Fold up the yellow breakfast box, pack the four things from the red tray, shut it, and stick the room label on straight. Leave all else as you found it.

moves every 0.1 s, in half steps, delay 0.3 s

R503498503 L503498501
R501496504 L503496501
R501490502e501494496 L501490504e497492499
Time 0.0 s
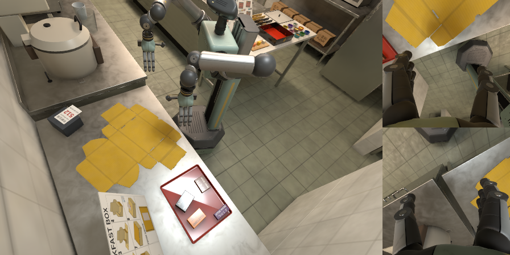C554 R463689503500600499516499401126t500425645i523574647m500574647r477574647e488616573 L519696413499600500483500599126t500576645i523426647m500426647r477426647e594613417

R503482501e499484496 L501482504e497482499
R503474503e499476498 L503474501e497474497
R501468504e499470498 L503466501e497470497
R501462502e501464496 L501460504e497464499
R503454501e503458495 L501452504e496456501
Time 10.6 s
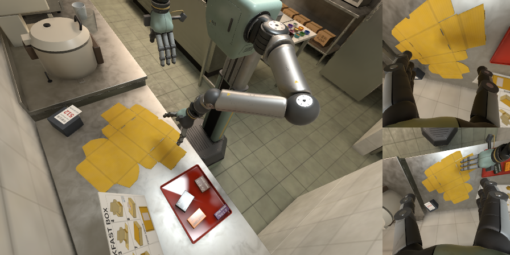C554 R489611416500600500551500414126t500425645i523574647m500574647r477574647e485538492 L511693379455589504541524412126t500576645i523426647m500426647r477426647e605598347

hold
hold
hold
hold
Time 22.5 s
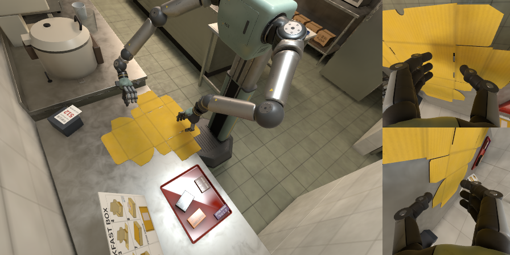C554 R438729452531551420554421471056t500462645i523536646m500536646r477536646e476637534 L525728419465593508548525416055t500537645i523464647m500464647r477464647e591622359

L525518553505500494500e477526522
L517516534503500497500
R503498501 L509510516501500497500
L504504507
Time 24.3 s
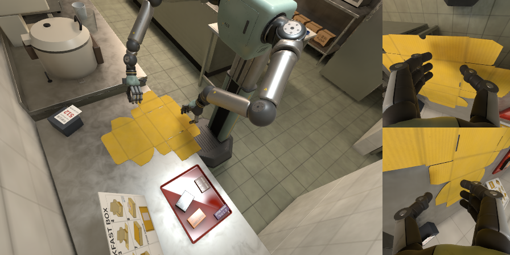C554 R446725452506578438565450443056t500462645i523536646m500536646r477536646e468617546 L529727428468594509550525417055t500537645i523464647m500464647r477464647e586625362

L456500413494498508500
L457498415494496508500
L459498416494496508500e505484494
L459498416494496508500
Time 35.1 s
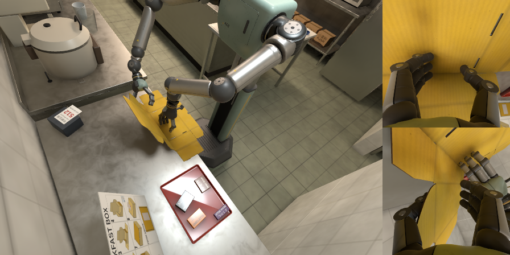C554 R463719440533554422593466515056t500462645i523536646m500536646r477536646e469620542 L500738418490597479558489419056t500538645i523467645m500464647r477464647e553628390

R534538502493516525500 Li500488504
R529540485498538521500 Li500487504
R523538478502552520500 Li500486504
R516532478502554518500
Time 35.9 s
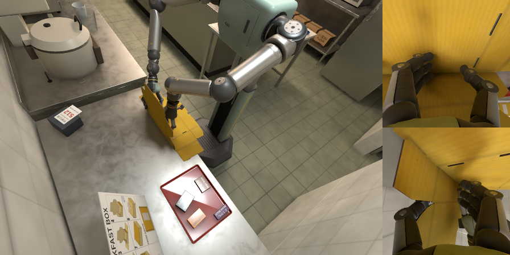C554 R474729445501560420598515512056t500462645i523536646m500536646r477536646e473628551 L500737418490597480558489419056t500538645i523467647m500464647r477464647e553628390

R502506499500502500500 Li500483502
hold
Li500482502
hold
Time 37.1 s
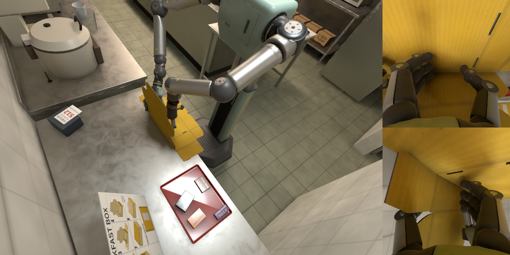C554 R474733444489561421598519501055t500463645i523536646m500536646r477536646e476633550 L500737417490597480558489419056t500538645i523465646m500464647r477464647e553628390

R505518503 Li500480502
R505524503i500501501
R505528503
Ri500502502
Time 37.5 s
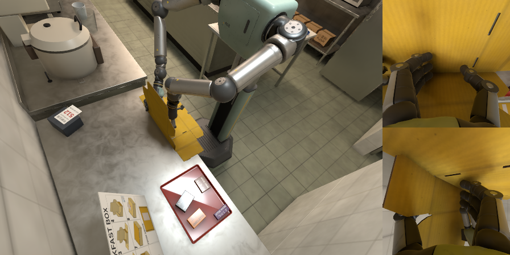C554 R475734444489560421598519501056t500462644i523535646m500536646r477536646e476634550 L500737417490597479558489419056t500538645i523465646m500464647r477464647e553628390

Ri500503502
Rt500503501i500504503
Ri500505503 Li500480502
R501528504 L505518503
R501532504t500504500i500506503 L506506500
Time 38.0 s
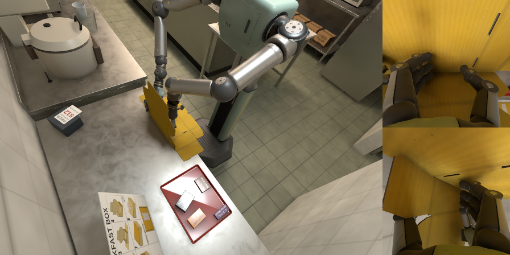C554 R475735444489560421598519500057t500461644i523533645m500536646r477536646e476634549 L500737417490597479558489419056t500538645i523464646m500464647r477464647e553628390

R503534503t500505500 L508492500496498501500
Ri500507503 L514472491504500511500
Ri500507504 L524450476509506522500i500497500e557462413
Ri500507504 L536448461519516534500i500513499e595444382
Ri500508504 L544458455523524541500i500517498e639452375
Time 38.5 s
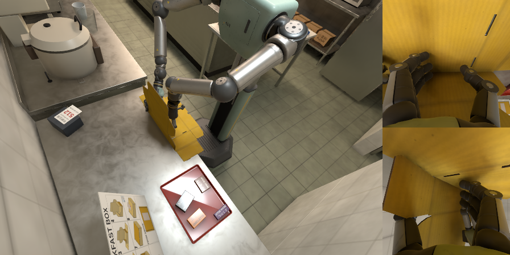C554 R475735444489560421598518501057t500461645i523534645m500536646r477536646e476634550 L501736417490597479558488420056t500538645i523453649m500464647r477464647e553627389

Rt500504500 L552466446518540536500e653458393
L555474441504558526500i500507499e636458424
Ri500510504 L552482440491574518500e614464450
Ri500511504 L550488440481580512500e604476465
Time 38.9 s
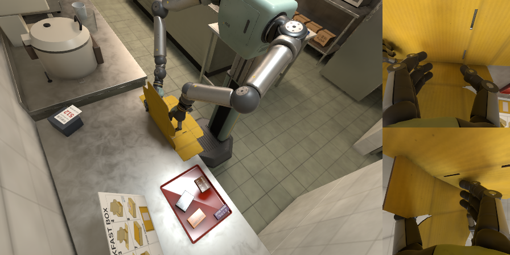C554 R475735444490561421598518501056t500462645i523534646m500536646r477536646e476634550 L507726410467594492550511414056t500538645i523457648m500464647r477464647e573618367

L541498431481580514500e593486477
R503536503i500512503 L525510425486574517500e576500489
L499522429496560522500e541512498
R503534503i500513503 L474530437505546524500e506522505
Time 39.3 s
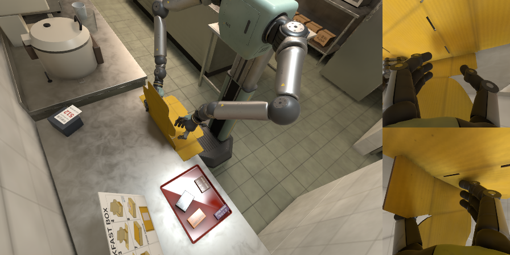C554 R475735444490561421598518501056t500462645i523533646m500536646r477536646e476634550 L519722398454588508499509400056t500538645i523464647m500464647r477464647e599611354

Ri500514503 L461528468507524521500
L456520512507500515500
Ri500514503 L465516549501472504500
Ri500514502 L480508569498448494500
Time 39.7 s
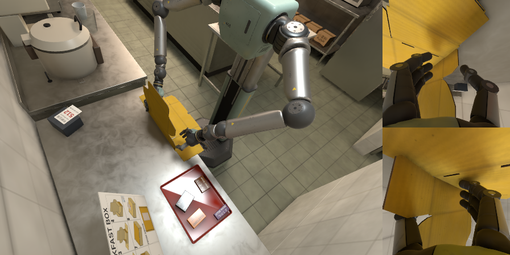C554 R475734444490561421598518501055t500463645i523533646m500536646r477536646e476634550 L521725384450583525457501410056t500538645i523464647m500464647r477464647e608613353

Ri500515502 L499504578494442481500
L512504578488448468500
Rt500502499i500515503 L509502577479474460500t500499500e394506529
Ri500516503 L501502577474504456500t500498500e359500546
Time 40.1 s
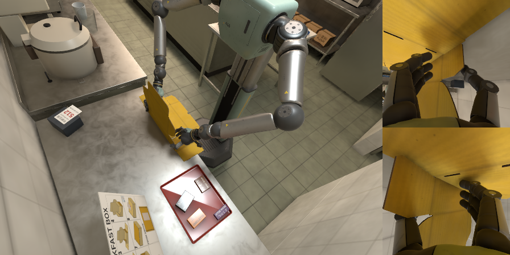C554 R475734444490561421598518501055t500463645i523534646m500536646r477536646e476634550 L512729390442579519470501405056t500538645i523464647m500464647r477464647e605620355

L485504567467528460500t500497500e349498566
L470506560461542468500
Rt500501500i500517503 L459508544461540481500t500496500
L457510524465528494500
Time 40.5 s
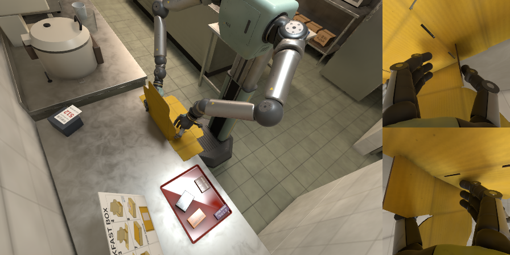C554 R475735444490561421598518501055t500464645i523534646m500536646r477536646e476634550 L514730407463593497488492401058t500540645i523464647m500464647r477464647e585622362

Ri500517503 L464510507473518502500
L480508496484510503500
Rt500501500i500518503 L491504492492504502500
hold
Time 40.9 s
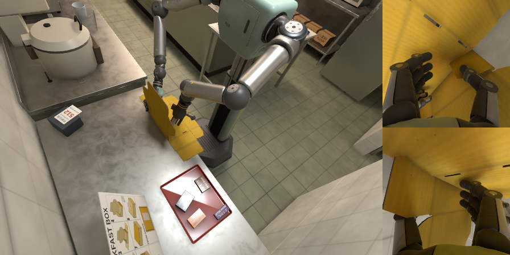C554 R475735444490561421598518501055t500463644i523535646m500536646r477536646e476634550 L507732416473594479461470413055t500537645i523464647m500464647r477464647e561623378

Rt500500501 Lt500501500
hold
Ri500519503 Lt500502500
hold
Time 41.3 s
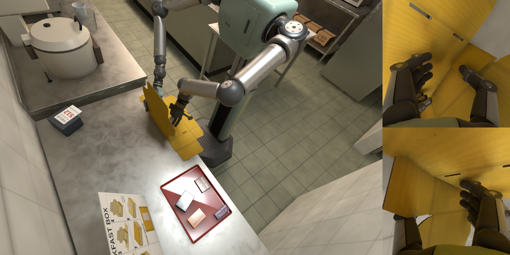C554 R475734444490561421598518501055t500463644i523535646m500536646r477536646e476634550 L504733416471592473458463417053t500536645i523464647m500464647r477464647e558624382

Lt500502500
Rt500502500i500519503 Lt500502500
L504494501t500503500
L514484504503502497500
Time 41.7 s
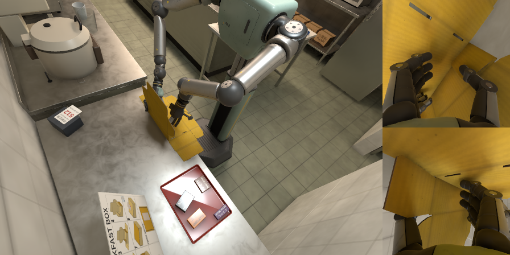C554 R475734444490561421598518501057t500462645i523535646m500536646r477536646e476634550 L504733416471592473458463417054t500536645i523464647m500464647r477464647e558624382

Ri500520503 L523462507509506495500
L533440506514510491500
L547434508518520490500
L559438509516532491500t500500499
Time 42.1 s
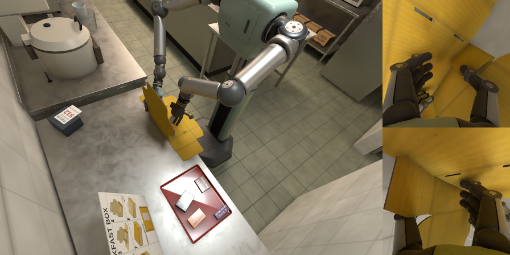C554 R475734444490561421598518501056t500462645i523535646m500536646r477536646e476634550 L506730417472593475457465417056t500538645i523464647m500464647r477464647e558623381

Rt500503499i500521502 L576458520510544497500t500499500e552462450
L590484535504552501500e552482459
L595510548501544502500e538512480
L583534558497526503500e508540506
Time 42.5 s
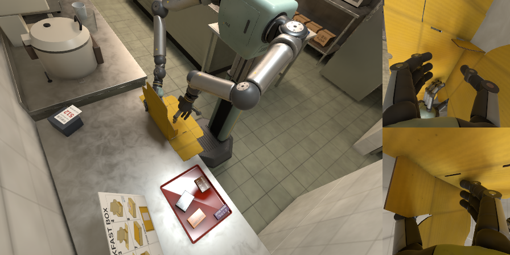C554 R475734444490561421598517501056t500462645i523535647m500536646r477536646e476634550 L517717420474596491440476424057t500539645i523464647m500464647r477464647e566614370

Rt500501500 L567554559495514504500e491558524
Ri500522502 L550568552493506504500e486570536
L529574533492500509500e494566533
L516578516492498513500e506558525
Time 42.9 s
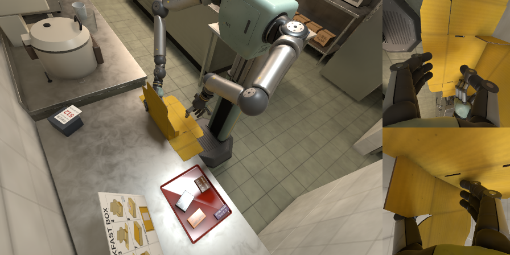C554 R475734444490561421598517501055t500463645i523535647m500536646r477536646e476634550 L536721431470595497422474444056t500538645i523464647m500464647r477464647e573616366

L497570499490500516500e516548516
L481558485492500513500e516534510
Ri500522501 L466528479495500510500e512516505
Ri500523501 L456500480497500505500e506502498
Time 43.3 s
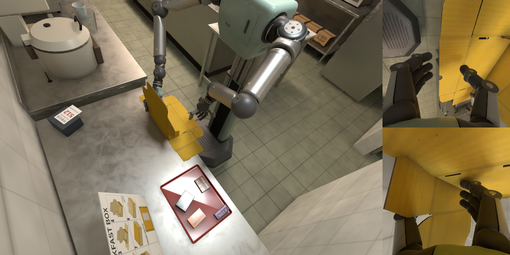C554 R475734444490561421598517501055t500463645i523535647m500536646r477536646e476634550 L542737437464593491424465446056t500538645i523464647m500464647r477464647e572630373

Rt500500501 L460474492497498499500e506504498
L468454504499498496500
L469444510498498492500r500502500
Ri500522502 L463440509499496490500r500503500
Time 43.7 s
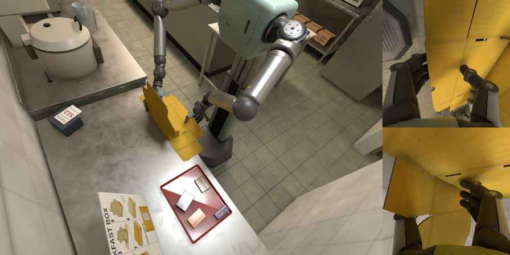C554 R475734444490561421598517501055t500463645i523536646m500536646r477536646e476634550 L535742434458590487426458448056t500538645i523464647m500464647r477464647e575635374

L471456503500496492500m500502500r500504500
L485480498
L496494499499498498500r500505499
Rt500502500 Lm500504499r500505499
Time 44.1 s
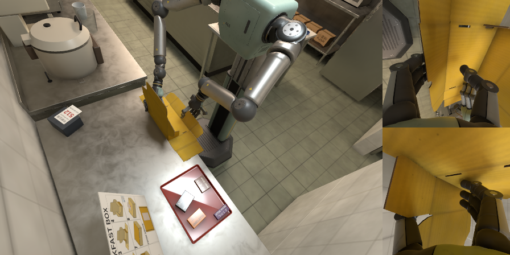C554 R475734444490561421598518501056t500462645i523536646m500536646r477536646e476634550 L528730436464592485424462447058t500538645i523463647m500462647r477461647e575639376

Li500503499r500506499
L496496499
Rt500502499 L480484498499498496500
L459468496498496492500m500504500r500505499e451482526
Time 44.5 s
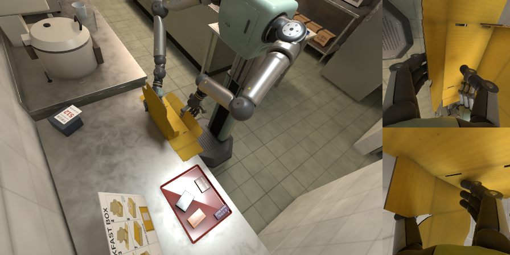C554 R475734444490561421598518501056t500462645i523536646m500536646r477536646e476634550 L527729436466593484424463447057t500538645i523463647m500463647r477462647e574639377

L441464487497494490500i500503500e434456523
L437470478496494493500r500505499e434438516
L440484469e456448507
L444496463497498499500
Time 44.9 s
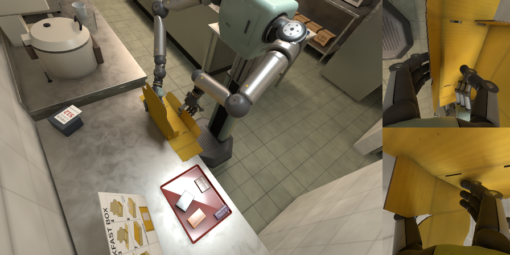C554 R475734444490560421598518501056t500463645i523536646m500536646r477536646e476634550 L522725435469594483423465447056t500538645i523463646m500463646r477464646e569638380

L456504468r500504500
L469506476
L483506484
hold
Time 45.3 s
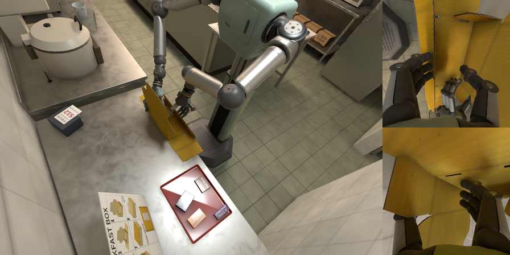C554 R475734444490560421598518501055t500463645i523536646m500536646r477536646e476634550 L510723429472594480423466446056t500538645i523464646m500464647r477465646e560628382

Lr500503500
Ri500522502
Rt500501500 Li500501500
hold
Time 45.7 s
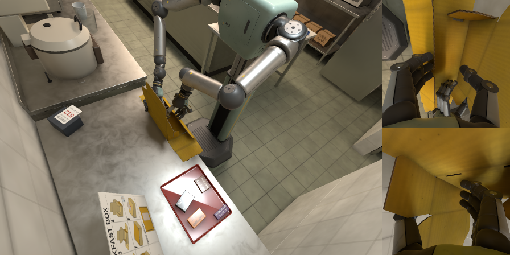C554 R475734444490560421598518501055t500463645i523536646m500536646r477536646e476634550 L507724427472594480423466446055t500538645i523465646m500465647r477465646e560628381

Rt500500501 Li500501500
Li500500501
L506498498i500499500
L516494503m500502500r500503501
Rt500502500i500521502 L534494508499500503500r500502501
L555496510497500505500m500501500
L571504499497500505500m500500499
L577514484498502507500m500499500r500499500
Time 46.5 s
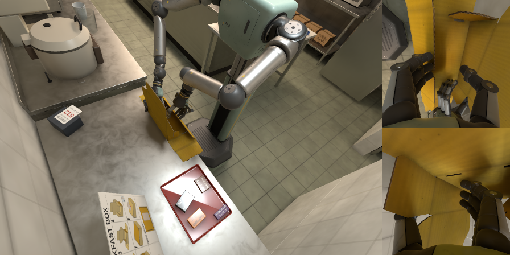C554 R475734444490560421598518501057t500461645i523536646m500536646r477536646e476634550 L509723428472594480423466446054t500538645i523465647m500465647r477466647e560628381

L576520470501502510500m500498500
L575526458502504512500r500499499e585490436
L569524447504504511500r500499499e601474429
L560518444505504509500e615470431
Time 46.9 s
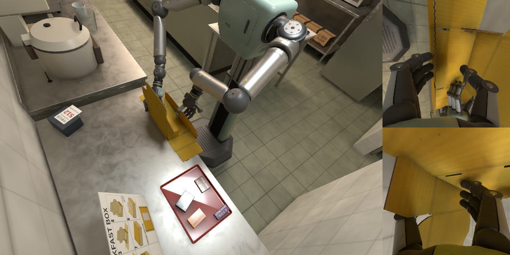C554 R475734444490560421598518501056t500462645i523536646m500536646r477536646e476634550 L523724428468592479424462447054t500538645i523464647m500466646r477466647e567630377

L550512438508504506500r500499500e619466440
Rt500503499 L535504430511504503500e607456452
L506498431514504498500e565452467
L476498436515504487500e516458483
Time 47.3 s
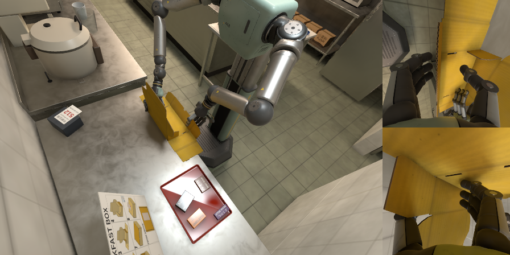C554 R475734444490560421598518501056t500462645i523536646m500536646r477536646e476634550 L538729418461590481426457448055t500538645i523464647m500464646r477465646e588627363

L453496450516502478500e471464494
L434492464513498475500
Rt500501500 L429490489509498476500
L430490518504498480500r500504500
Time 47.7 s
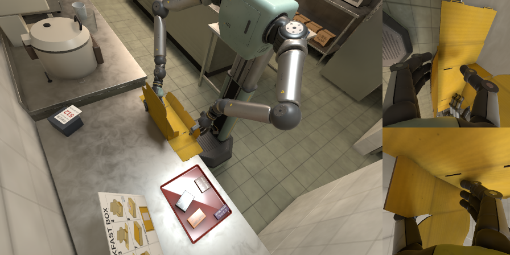C554 R475734444490561421598518501055t500463645i523536646m500536646r477536646e476634550 L540729403463592490424464447056t500538645i523464647m500464646r477463647e602618355

L435492541500496485500
L447496558497496490500r500506499
L458502568496498493500
L475506562494498495500
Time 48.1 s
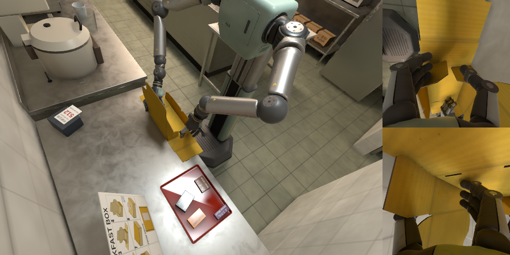C554 R475734443490561421598517501055t500463644i523536646m500536646r477536646e476634550 L527728401479598498419481444056t500538645i523464647m500464646r477461647e586614359

Rt500501501 L490508547495498497500
L499506530
Rt500501501 L502504514r500499500
Lr500498500
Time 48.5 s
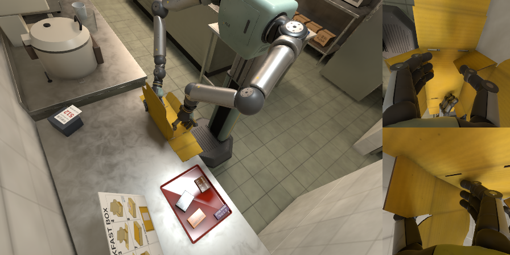C554 R475734443490560421598517501055t500463644i523536646m500536646r477536646e476634550 L518728413485599494419484443056t500538645i523464647m500464646r477467646e570618368

L500502500r500498501
Lr500497501
hold
hold
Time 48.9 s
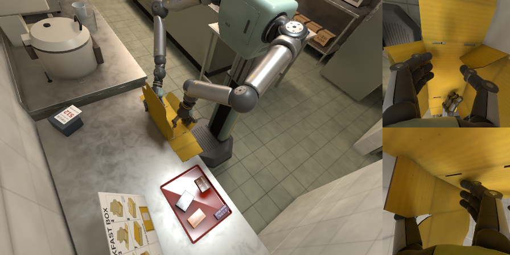C554 R475734444490560421598518501056t500462645i523536646m500536646r477536646e476634550 L518729418485599493419484443055t500538645i523464647m500464646r477466646e567619371

L499494496e496490499
L498482492501496497500
Rt500502499 L496464487501494496500
L493442479500490494500
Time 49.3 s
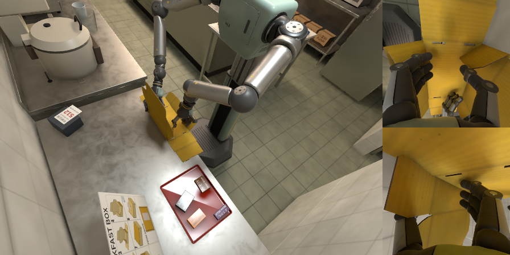C554 R475734444490560421598518501056t500462645i523536646m500536646r477536646e476634550 L518729418485599493419484443055t500538645i523464647m500464646r477464647e567620371

L493436477500488492500
L494450481500492494500
Rt500502500 L498472488501496496500
L498488494
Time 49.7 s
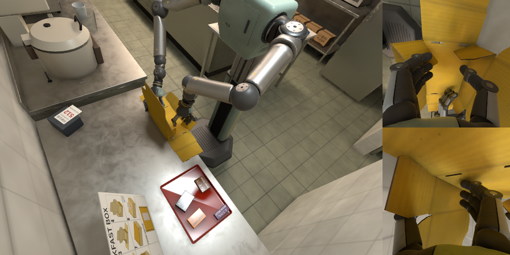C554 R475734443490560421598518501056t500462645i523536646m500536646r477536646e476634550 L517721415488599493422486439055t500537645i523464647m500464646r477464647e566614370

hold
hold
hold
hold
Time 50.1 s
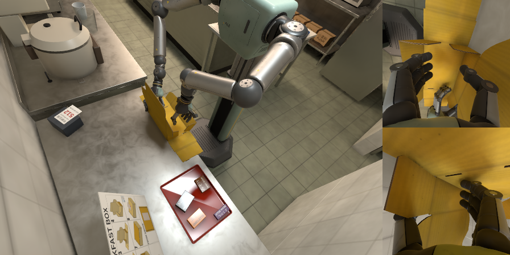C554 R475734443490560421598518501056t500462645i523536646m500536646r477536646e476634550 L517714413492599493424489436055t500537645i523464647m500464646r477464647e566610369

hold
hold
L499502496
hold
hold
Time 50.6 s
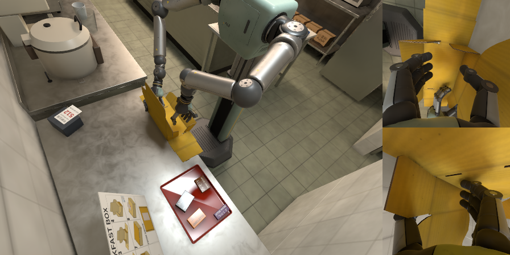C554 R475734443490560421598518501056t500462645i523536646m500536646r477536646e476634550 L516714413492599493424489436055t500537645i523464647m500464646r477464647e566610369

hold
L512498486501488502500t500503500i500497500m500497500r500497500
L526492471503472503500t500507500i500493500m500493500r500494500
L548486447504452507500t500510500i500490500m500490500r500491500
L569486432506434513500t500512500i500489500m500489500r500489500e598494446
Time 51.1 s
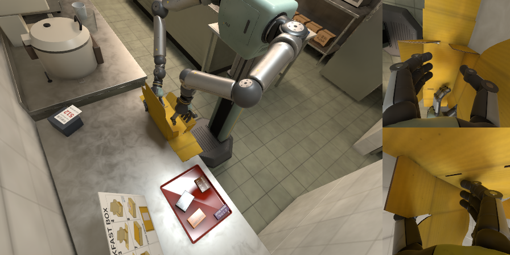C554 R475734443490560421598518501056t500462645i523536646m500536646r477536646e476634550 L516714412492599493424489436055t500537645i523464647m500464646r477464647e566610369

L588500441506424519500t500512500i500489500m500488500r500488500e621504445
L598516459508422525500t500509500i500492500e634516458
L607536479508420533500m500495500
L605546494505422536500
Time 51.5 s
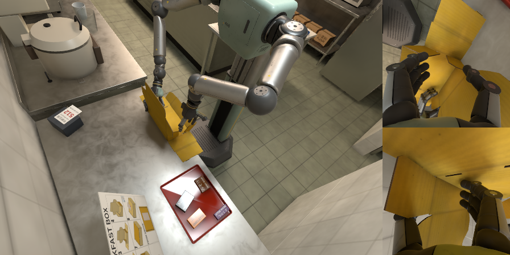C554 R475734443490560421598517501056t500462645i523536646m500536646r477536646e476634550 L524712404489599493445488417069t500544645i523457647m500457647r477457647e581609360

L584542501503440529500
Rt500502500 L559532502503458522500e604528510
R508536506t500502500 L543528503502468518500e593528515
Rt500502501 L540530502502470518500e582526521
